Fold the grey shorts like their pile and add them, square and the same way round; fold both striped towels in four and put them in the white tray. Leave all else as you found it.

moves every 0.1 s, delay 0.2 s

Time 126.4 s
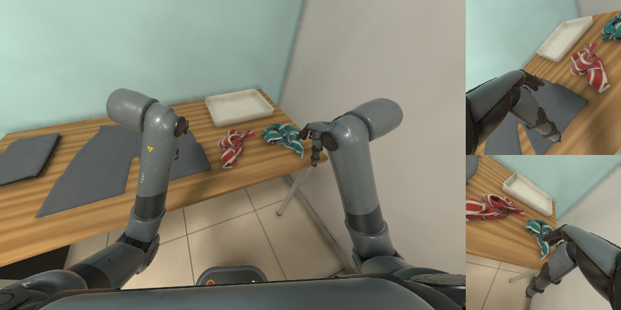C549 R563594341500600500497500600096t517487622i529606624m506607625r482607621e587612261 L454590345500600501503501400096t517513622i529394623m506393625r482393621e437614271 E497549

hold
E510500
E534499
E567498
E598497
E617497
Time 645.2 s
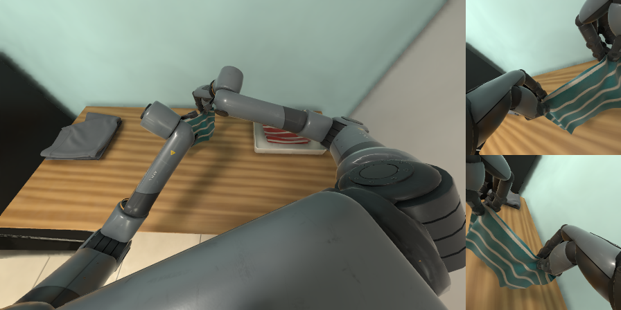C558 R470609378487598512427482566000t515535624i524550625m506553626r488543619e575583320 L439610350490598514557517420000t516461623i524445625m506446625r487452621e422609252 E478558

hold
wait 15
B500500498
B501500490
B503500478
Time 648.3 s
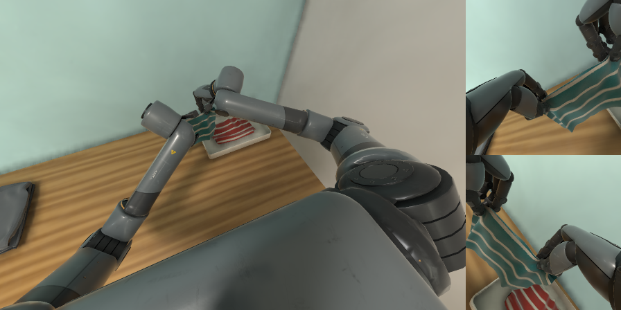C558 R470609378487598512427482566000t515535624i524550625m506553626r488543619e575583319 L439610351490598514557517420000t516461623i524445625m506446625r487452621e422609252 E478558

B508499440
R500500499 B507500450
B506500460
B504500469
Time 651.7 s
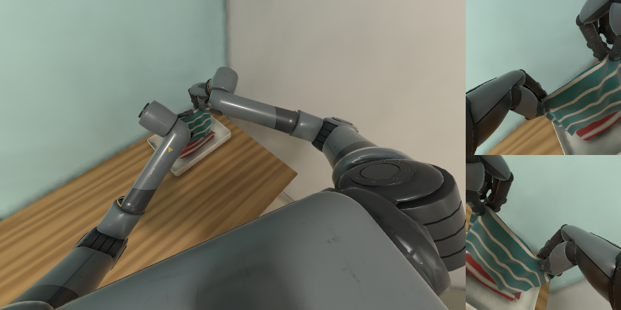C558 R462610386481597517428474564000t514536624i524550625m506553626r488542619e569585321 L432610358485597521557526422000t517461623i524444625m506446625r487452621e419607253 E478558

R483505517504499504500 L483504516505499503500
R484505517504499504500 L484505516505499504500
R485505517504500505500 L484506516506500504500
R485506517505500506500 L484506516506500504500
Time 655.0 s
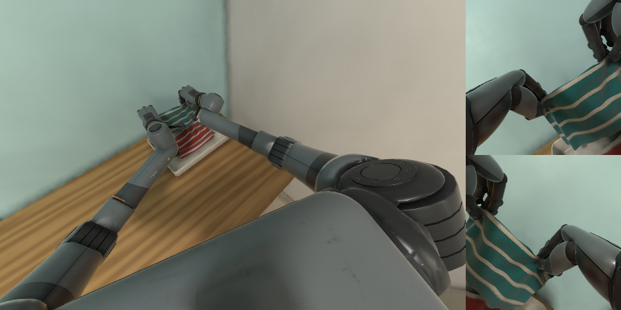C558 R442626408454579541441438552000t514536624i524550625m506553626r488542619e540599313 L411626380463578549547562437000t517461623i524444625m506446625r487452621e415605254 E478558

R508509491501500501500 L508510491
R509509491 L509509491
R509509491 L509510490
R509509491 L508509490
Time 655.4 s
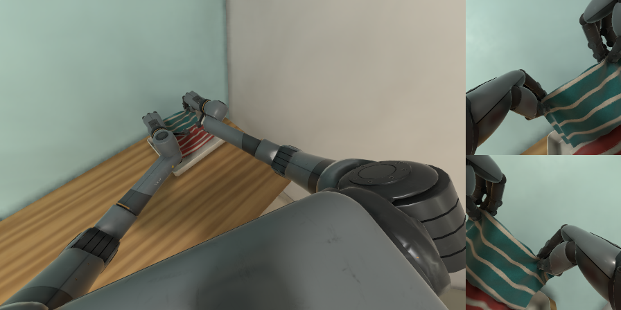C558 R445631404452578542442437551000t514536624i524550625m506553626r488542619e543603308 L415631376462578550547563438000t517461623i524444625m506446625r487452621e416607251 E478558

R508510491 L508509491e499502494
R508510491499500499500 L508509491
R508509491 L508510491499501500500
R508510491 L508510492
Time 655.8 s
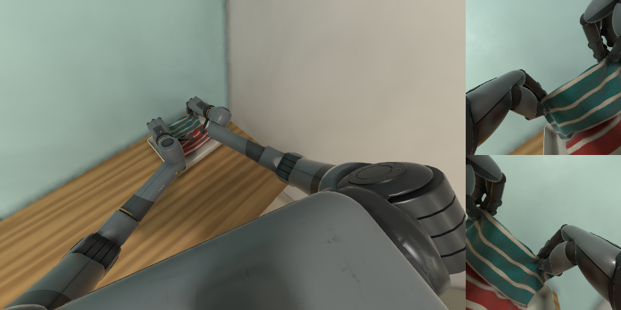C558 R448635401453578542442437551000t514536624i524550625m506553626r488542619e546606305 L418634372462578550547563438000t517461623i524444625m506446625r487452621e416608249 E478558

R508509492 L508510492499500499500
R506508493 L507508493
R505506495 L505506495
L502503497
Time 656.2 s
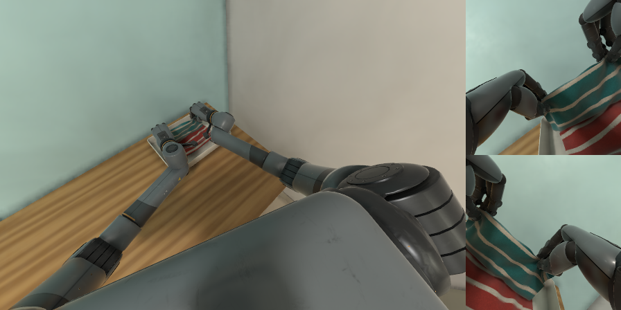C558 R452639397453578541441438552000t514536624i524550625m506553626r488542619e550609301 L422639368463579549547562437000t517461623i524444625m506446625r487452621e418610246 E478558

R500501500499500499500 L500501499
hold
R500500500500500500500
hold
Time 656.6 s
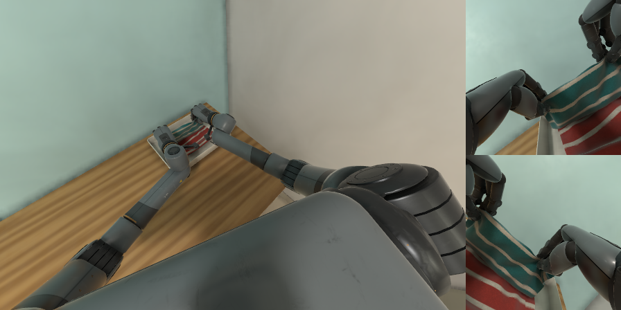C558 R453640396454579540441439552000t514536624i524550625m506553626r488542619e550609301 L422640368463579549547562437000t517461623i524444625m506446625r487452621e418610245 E478558

hold
hold
R502502498 L501502498
R504504496 L503504496
R506507494499500499500 L506507494499500499500
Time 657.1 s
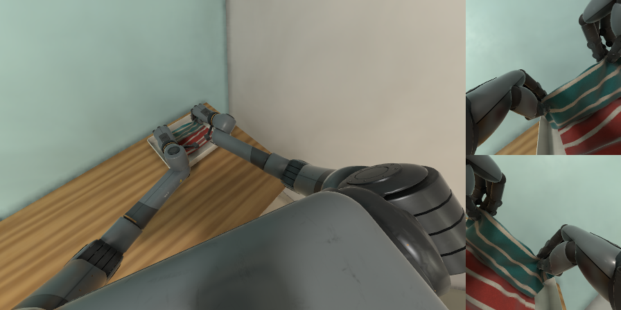C558 R453640396454579541441438552000t514536624i524550625m506553626r488542619e551609300 L422640368463579549547562437000t517461623i524444625m506446625r487452621e418611245 E478558

R508509492 L508508493
R508510491499500499500 L508510492499500499500
R507511492499500498500 L507511491498500499500
R507512492498500498500 L507511492498500499500
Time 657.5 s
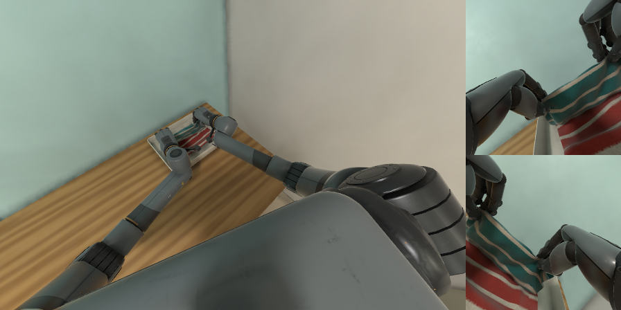C558 R455643393455580540440440553000t514536624i524550625m506553626r488542619e553610299 L425643365464580549548561436000t517461623i524444625m506446625r487452621e419611244 E478558

R507512492 L508510492498500499500
R507512492499500499500 L508511492498500499500
R507512493499500498500 L507511492499500499500
R507513493498500498500 L506511493499500498500
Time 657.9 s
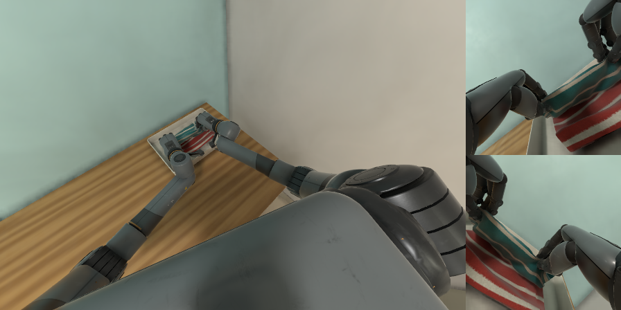C558 R458649390456581538439442554000t514536624i524550625m506553626r488542619e555612296 L428648362465582546549558435000t517461623i524444625m506446625r487452621e421613241 E478558

R506513494498500498500 L506512494498500498500
R505511495 L505511494498500499500
R504510495499500498500 L504509495498500499500
R503507496 L503507496
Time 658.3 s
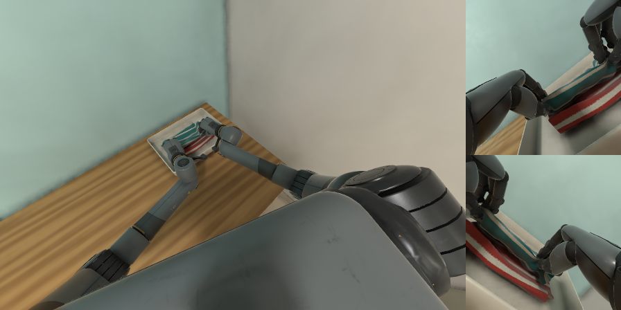C558 R461654387459583536437445555000t514536624i524550625m506553626r488542619e557613294 L431653359467583544550555433000t517461623i524444625m506446625r487452621e422614240 E478558

R502504498499500499500 L502504498499500499500
L501502499
hold
hold
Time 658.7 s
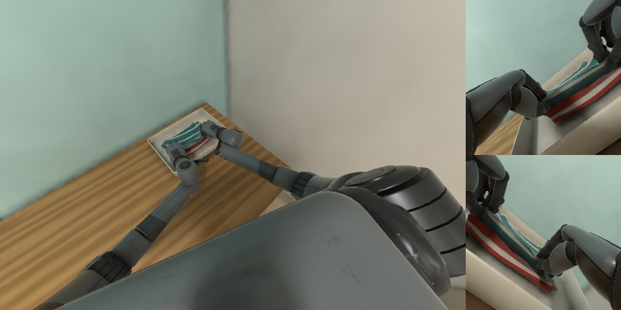C558 R463658385460585535436447556000t514536624i524550625m506553626r488542619e558613293 L432656357468585542551553432000t517461623i524444625m506446625r487452621e423615239 E478558

hold
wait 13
R500499500t507539480i498477488m500487492r500502500 L500498501t506464480i498522489m500511494r500499500
R499498501t505521491i500495497m500498496r499512502 L499497501t503482491i499509495m500501497r499491501e496498503
R498497502t503497498i501512500m500512498r498522503 L499497502t501506499i501492499m500488499r499484500
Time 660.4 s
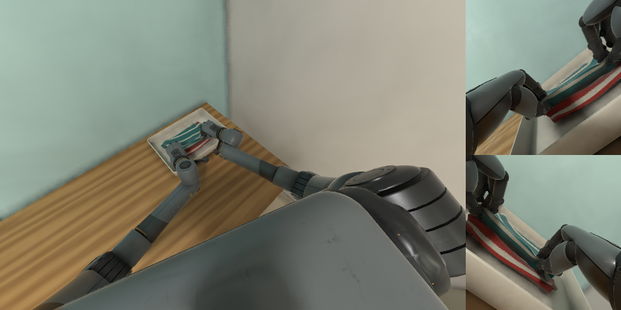C558 R463658385460585535436447556000t514536624i524550625m506553626r488542619e558613293 L432657357468585542551553432000t517461623i524444625m506446625r487452621e423615239 E478558

R498498502t502486500i502519501m500514499r498525503 L498498502t500517501i501485500m500484500r498481501
R498498501t502482501i502520500m500517500r499515500 L498498502t500520501i502484500m500484500r499488499
R498498501t500486501i501514499m500510500r499510500 Lt500515501i501489501m500491501r499491499
R498498501t500495500i500505499 L499498501t500506500i500497500m500497500
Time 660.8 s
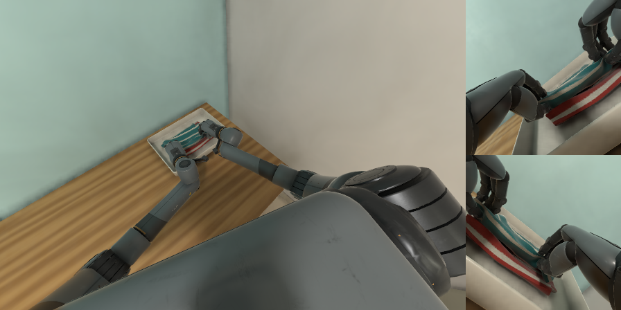C558 R462657386460585535436447556009t517535622i525559625m506562624r486561621e557612293 L432656358468585542551553432010t517464622i525439624m506437624r486438622e422614240 E478558

R499498501i500500499 L498498502t500501500m500501500
R498498501t500501500i500499500m500499500r500501500 Lt500499500m500501500
R499498501 L499499501
R502497498 L502497498
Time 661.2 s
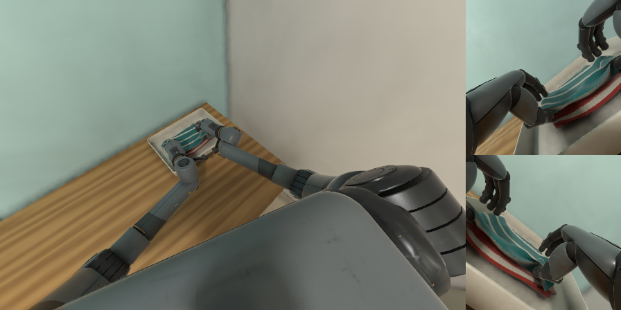C558 R461656386460585535436447556034t517522623i526572624m506572624r485571621e557612294 L431655359468585542551553432034t517479623i526428625m506428624r485429621e422614240 E478558

R506495494 L506495494
R509490492499500499500 L508490490499500499500
R510484491498500498500 L509483489498500498500
R511478493497500497500 L506478490496500498500
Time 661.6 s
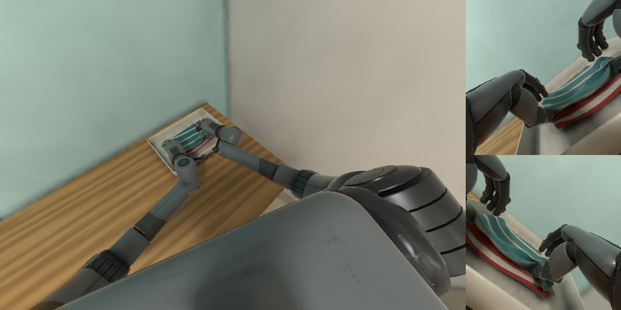C558 R463654385461585535436447556032t517522623i526571624m506571624r485571621e561612293 L433653357469585542551552432032t517477623i526429625m506429624r485429621e422614238 E478558

R511474495495500495500 L504475490495500496500
R510473497494499493500e525477524 L502472490493500495500
R510474498494499493500e522475525 L502473490492499495500
R510474498494500493500e519475523 L502474490492499494500
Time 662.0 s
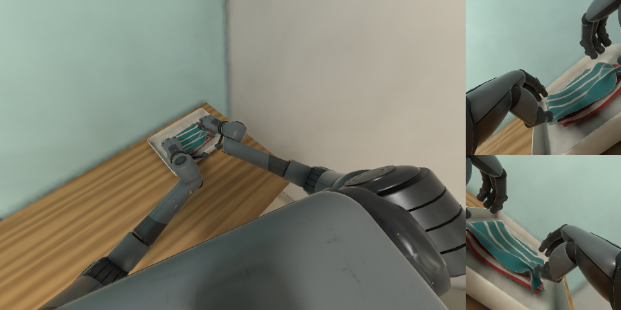C558 R467646382465588531434453558032t517523623i526571624m506571624r485571621e568608296 L435644353472588538553547429032t517477623i526429625m506429624r485429621e422615235 E478558

R510475498493500492500e515475521 L501474490493500494500
R510476499494500493500e511476519 L500476490493500495500
R509479499495500494500e509479516 L499478492493500496500
R507485500496499495500e505485512 L500484494495500497500
